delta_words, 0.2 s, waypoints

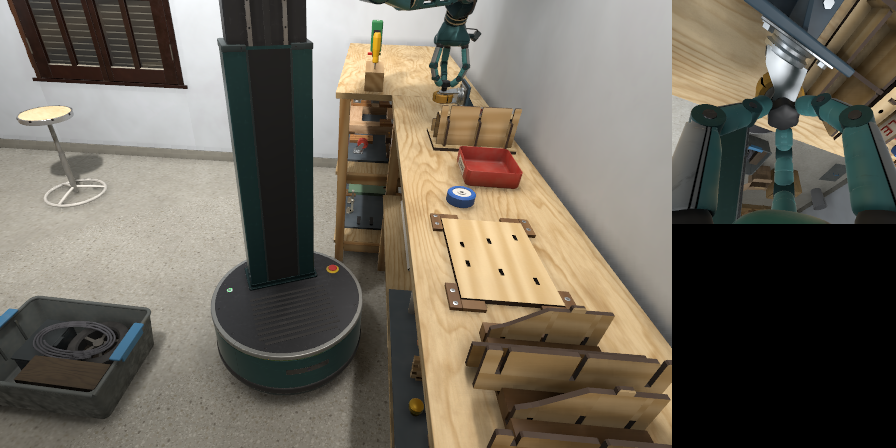R 325 292 1178, 0 99 -14, -3 -14 -99, 27, tips 0 -22 153, 19 11 152, -19 11 152. Base. Camera 1244, 1 56 83, 100 -3 0

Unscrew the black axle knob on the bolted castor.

R away 1 ccw 28 close 15t500533479i464479469m536479470 B500500500
